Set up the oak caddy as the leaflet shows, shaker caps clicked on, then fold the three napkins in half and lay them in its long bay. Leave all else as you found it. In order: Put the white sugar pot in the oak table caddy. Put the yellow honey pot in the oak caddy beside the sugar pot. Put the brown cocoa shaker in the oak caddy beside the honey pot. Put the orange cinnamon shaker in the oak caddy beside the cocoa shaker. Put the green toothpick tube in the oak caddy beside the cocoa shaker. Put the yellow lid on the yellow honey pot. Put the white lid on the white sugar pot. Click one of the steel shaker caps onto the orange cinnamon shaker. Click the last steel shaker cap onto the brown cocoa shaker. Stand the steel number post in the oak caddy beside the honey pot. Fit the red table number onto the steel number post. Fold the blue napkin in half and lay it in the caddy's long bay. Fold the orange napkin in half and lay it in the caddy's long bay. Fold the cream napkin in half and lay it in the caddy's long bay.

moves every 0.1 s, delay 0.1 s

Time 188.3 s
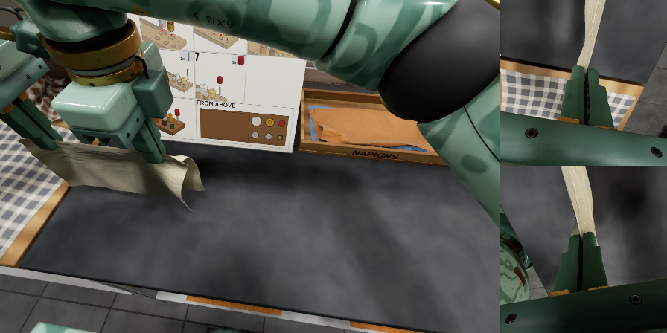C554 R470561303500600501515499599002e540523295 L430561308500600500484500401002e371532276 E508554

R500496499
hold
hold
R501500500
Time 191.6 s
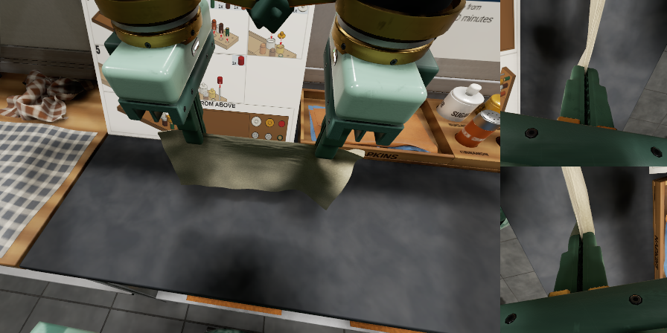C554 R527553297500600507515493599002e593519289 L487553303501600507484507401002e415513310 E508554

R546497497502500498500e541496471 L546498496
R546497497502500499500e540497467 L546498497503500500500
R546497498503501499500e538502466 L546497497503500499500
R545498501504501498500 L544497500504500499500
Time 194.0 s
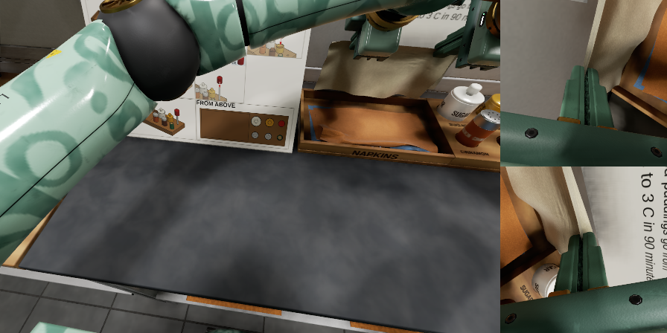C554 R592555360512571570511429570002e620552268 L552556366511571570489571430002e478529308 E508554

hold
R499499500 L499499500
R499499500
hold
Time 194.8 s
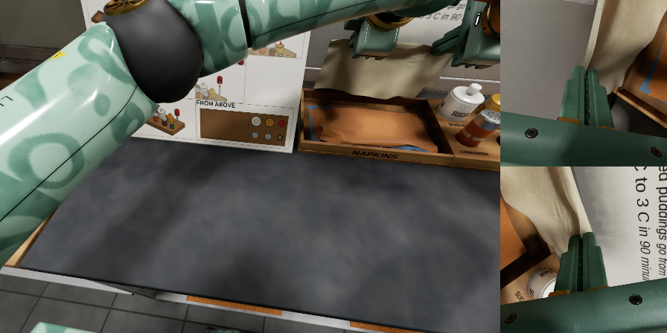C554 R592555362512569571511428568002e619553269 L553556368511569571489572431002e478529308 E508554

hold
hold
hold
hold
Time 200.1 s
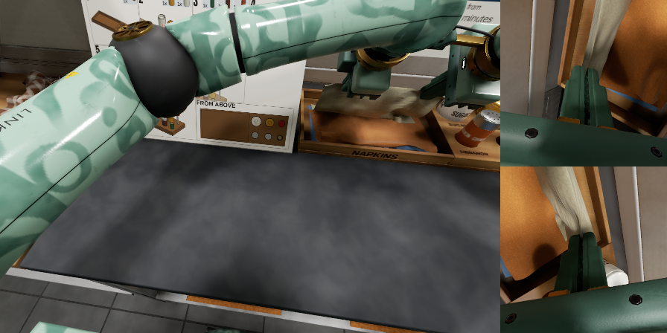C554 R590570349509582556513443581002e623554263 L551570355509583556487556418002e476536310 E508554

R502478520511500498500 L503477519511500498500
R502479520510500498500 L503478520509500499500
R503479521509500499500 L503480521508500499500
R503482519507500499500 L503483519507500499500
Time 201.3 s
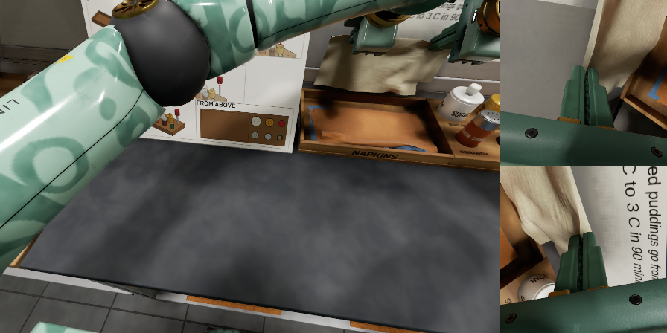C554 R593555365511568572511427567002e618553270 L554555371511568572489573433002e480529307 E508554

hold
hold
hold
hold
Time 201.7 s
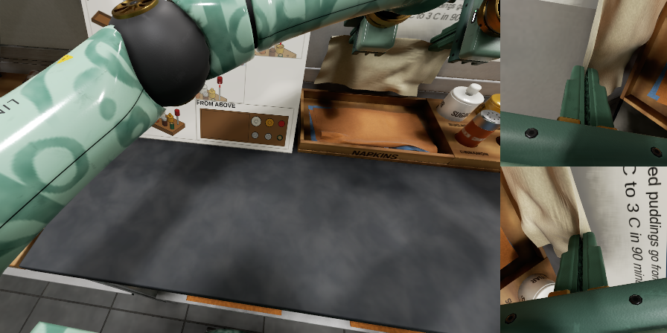C554 R593555365511568572511427567002e618553270 L554555371511568572489573433002e480529307 E508554

hold
hold
hold
hold
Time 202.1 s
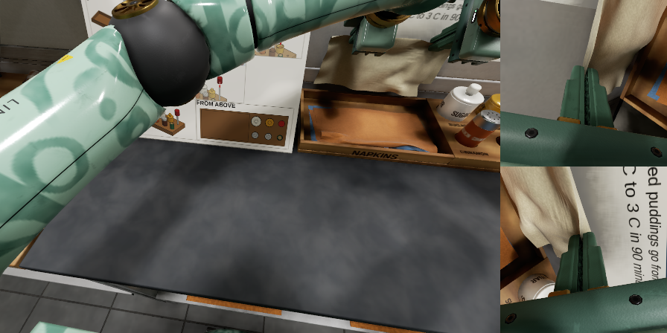C554 R593555365511568572511427567002e618553270 L554555371511568572489573433002e480529307 E508554

hold
hold
hold
R500505500 L500505500
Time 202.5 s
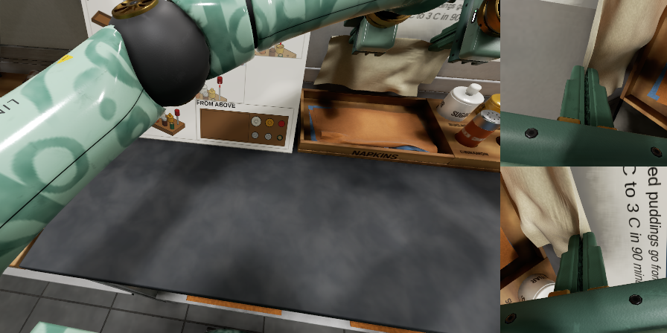C554 R593555365511568572511427567002e618553270 L554555371511568572489573433002e480529307 E508554

R500511500 L500511501
R500515500 L500516501
R500516499 L500516499
R500514497499501500500 L499514496
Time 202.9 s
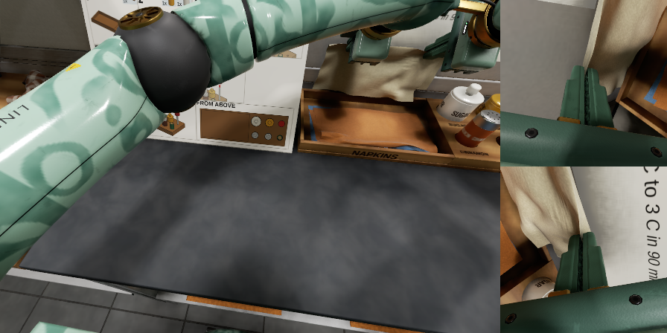C554 R593560365511568572511427567002e618555269 L554561371511568572489573433002e480532307 E508554

R499510494 L498510494499500500500
R498506490498500500500 L498506491498500500500
R498503486 L498503487497500501500
R498502484497500500500 L497502485497500501500e495497503
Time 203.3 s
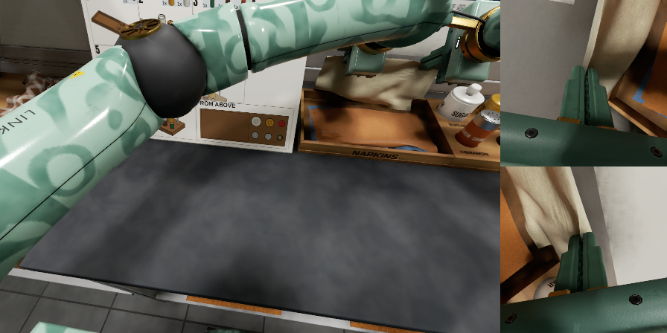C554 R593564362511570571511428569002e619557267 L553565369511570571489572431002e479535308 E508554

R497501484496500500500 L497501484496500501500
R497501484495500501500 L497501484495500501500
R498502485495500501500 L497502484495500501500
R498503487495500501500 L498503487496500500500
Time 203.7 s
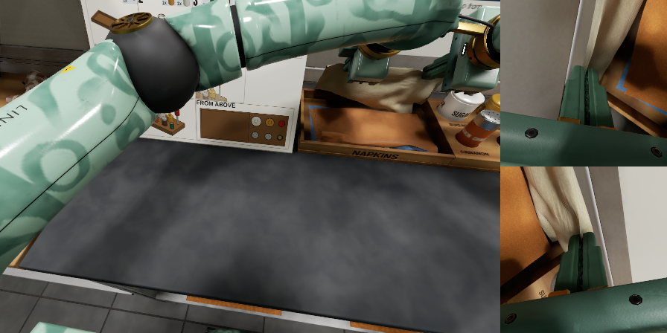C554 R591565356511574567512432573002e622556265 L552565362510574567488567427002e477534309 E508554

R498503490 L499503490497500500500
R498501494498500500500e500503499 L499502494
hold
R500500500500500500500
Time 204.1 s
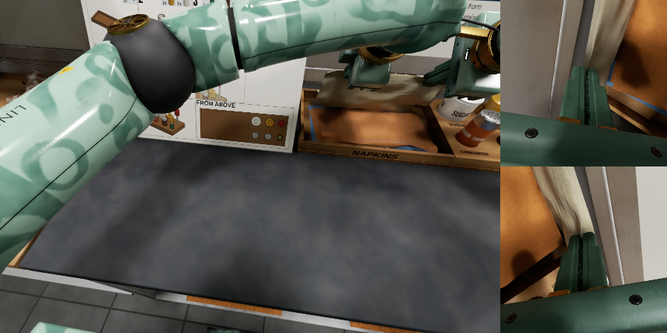C554 R591566352510577563512436576002e622556264 L552567359510576564488565425002e475534310 E508554

hold
R500499499
hold
hold
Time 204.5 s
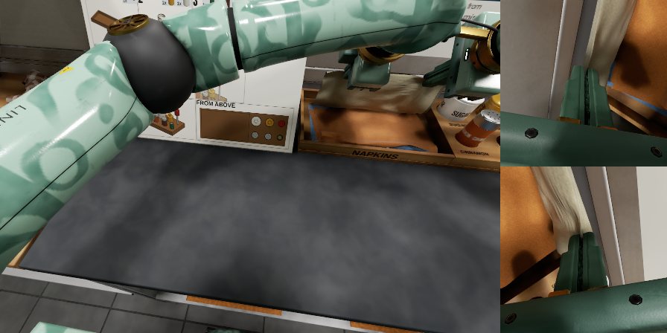C554 R591566352510576564512436575002e622556264 L552567359510576564488565425002e476534310 E508554

hold
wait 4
R499501497499500500500 L499501496498500500500
R499503493497500500500 L499503493496500501500
R498506490495500501500 L498506490495500501500
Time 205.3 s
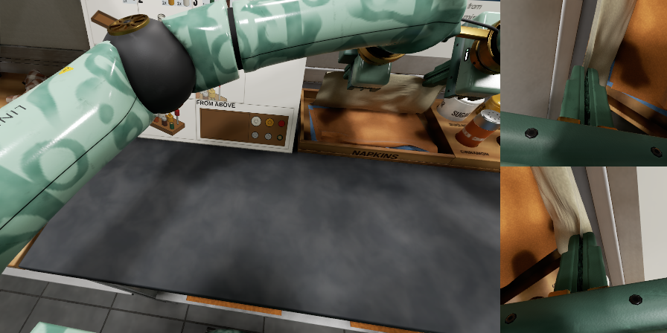C554 R591566352510577563512436576002e622556264 L551567358510577563488564424002e475534310 E508554

R498508487493500501500 L498508487494500501500
R498510486492500501500 L498510486493500501500
R498511485492500501500 L498511486492500501500
R497512485492499501500 L498512485492500501500
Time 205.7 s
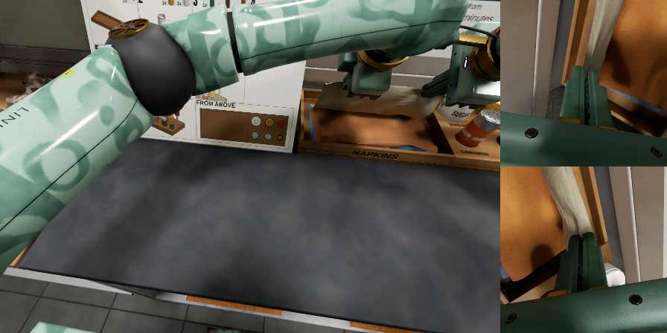C554 R590571347509583555513444582002e624555262 L551571353509583555487556418002e475536310 E508554

R497512486493499501500 L497512486492500501500
R497512486493500501500 L497512486493500502500
R498513486492500501500 L498513487493500502500
R499513487492500501500 L498514487493500501500
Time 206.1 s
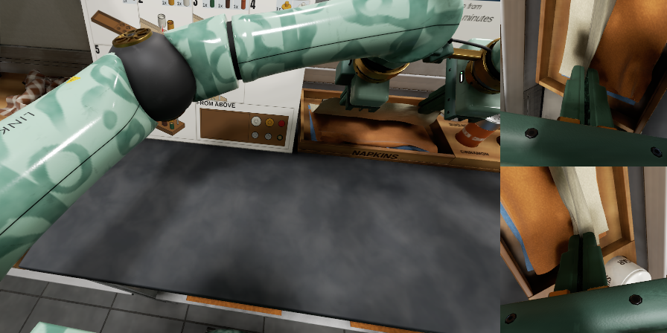C554 R589576341508589546514454588002e625555261 L550577347507589546486546412002e475538310 E508554

R498513488493500501500 L498514488493500501500
R498514488493500501500 L498514488493500501500
R498515489493500501500 L498514489493500501500
R499514491494500501500 L498513491494500501500
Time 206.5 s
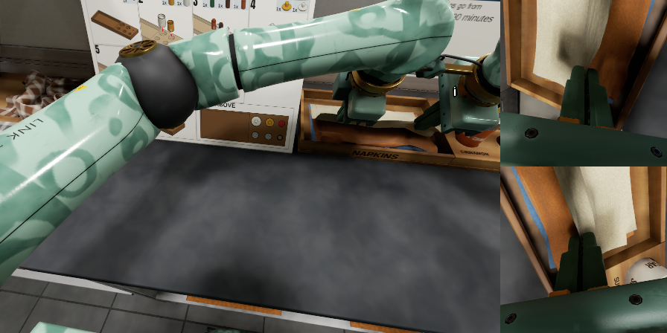C554 R588582336506593537514462592002e625555260 L549582342506593537485538409002e475541310 E508554

R498512493495500501500 L499512494495500501500
R499508495 L499509495496500500500
R499505497498500500500 L499505496498500500500
L499502498499500500500
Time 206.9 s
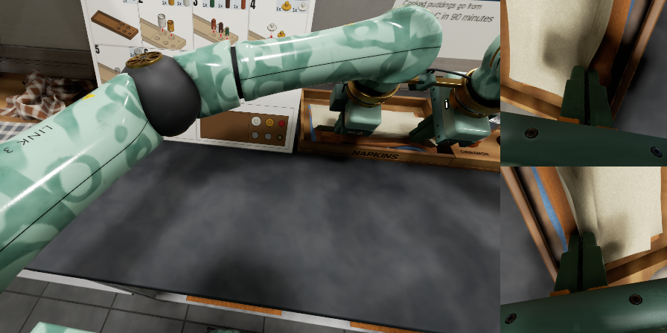C554 R588587333505595531515469594002e625556260 L549588339505595530485530406002e475543310 E508554

R500500499
hold
hold
R499499499500500500516 L500499499500500500516
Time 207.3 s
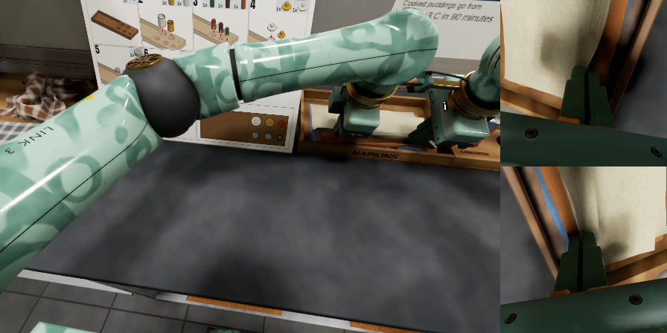C554 R588588333505595530515470594002e625556260 L548588339505596529485529406002e475544310 E508554

hold
hold
R500499500
hold
hold
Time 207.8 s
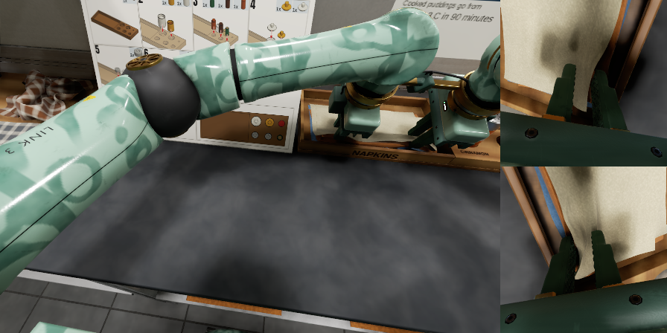C554 R588588333505595529515470594018e625556260 L548588339505596529485529406018e475544310 E508554

L500498500
R500494498 L500494499
R500487497500500500504 L499487497500500500504
R499478494499500500500 L499479493499500500500
R498472491498500501509 L498473491498500500510
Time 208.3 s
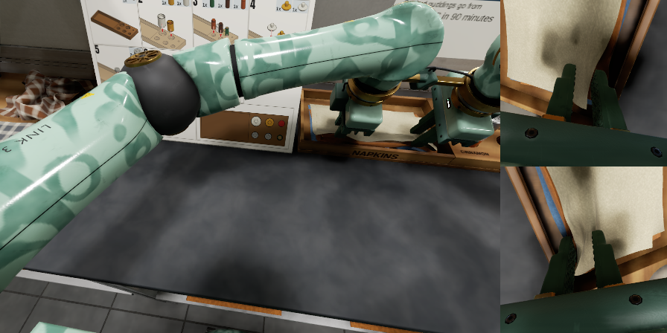C554 R588584332505596529515470594022e625553260 L548585338505596529485529406022e475541310 E508554

R498470490497500501500 L498470489497500501500
R498472489496500500500 L498472489497500501500
R499482493497500500500 L499482493498500501500
R499494497
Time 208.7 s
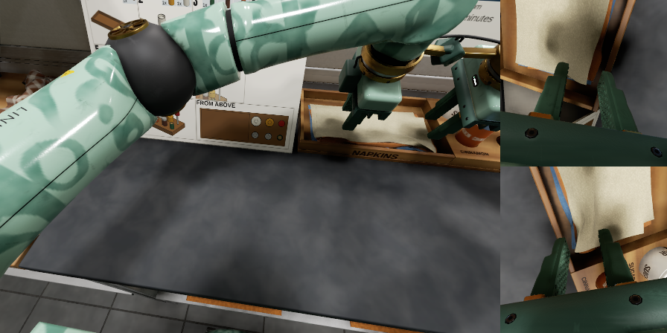C554 R587574329504597526515474595031e626546261 L548574335504597526485526405031e475534310 E508554

hold
hold
R500497492499500500506 L494496489498500500505
R500496483498500500515 L488493479496500500514
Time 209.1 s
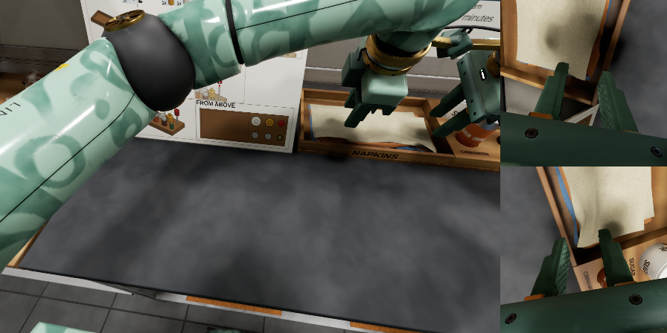C554 R587572328504597524515475596031e627545261 L548573334504597524485525404031e475533310 E508554

R500494475496500501500 L481491470495500501500
R500494470495500501510 L477490463494500501509
R501493468495500501500 L475489462493500501500
R501493467495500500510 L473490464493500502510
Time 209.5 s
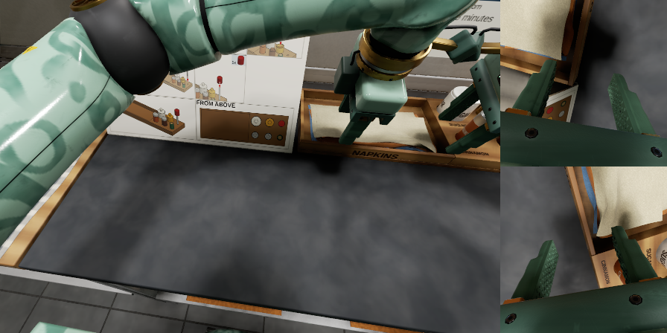C554 R587570319503598520515480597056e629542256 L541569323503598519485519403054e468529313 E508554

R502494467495500500500 L468493470494500502500
R503495468495500501510 L462495478495500501511
R504496469495500501500 L458496484496500501500e463496506
R506497469495500501510 L456496487496500501510e462496504
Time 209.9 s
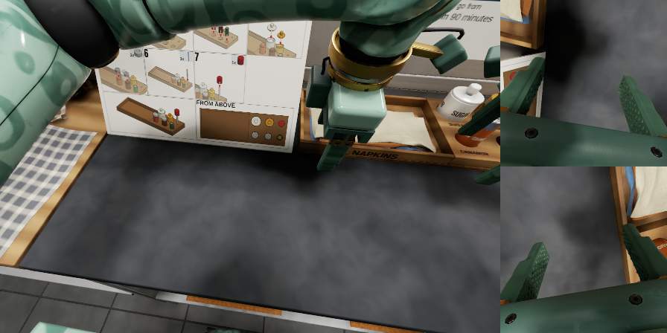C554 R588568303502599513516487598076e634537246 L525566310502599510484511402075e452523316 E508554

R509498469496500500500 L455497488496500501500e460497502
R510499469496500500510 L455498488496499501510e458497500
R510499469496500501500 L455498488497499501500e459499498
R511499469495500501510 L455498488497500502511
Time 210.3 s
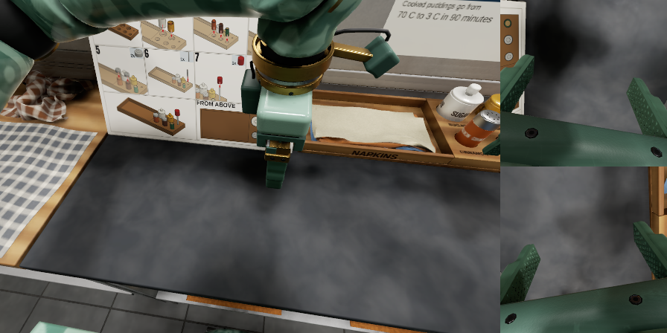C554 R591568292502600508516492598096e637536237 L509565306502600506485506401095e439523317 E508554

R511499470496500500500 L455498488496500502500
R510499471496500500504 L457497489496500501504
R507499477 L466497491
R505499484498500500500 L477499494498500501500
